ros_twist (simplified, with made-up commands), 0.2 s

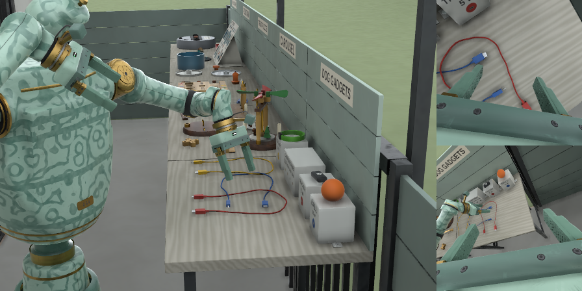R 384 -116 441, 51 60 -61, 55 -78 -31, 110. L 446 319 125, 39 -7 -92, -19 -98 0, 86. Camera 1237 -1051 712, -51 81 -31, 85 53 -2

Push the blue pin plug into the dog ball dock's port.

right_twist: {linear: {x: 0.000, y: 0.000, z: 0.000}, angular: {x: 0.00, y: 0.00, z: 0.00}}
right_gripper: {position: 0.110}
left_twist: {linear: {x: -0.058, y: 0.030, z: -0.069}, angular: {x: -0.01, y: 0.00, z: -0.72}}
left_gripper: {position: 0.074}
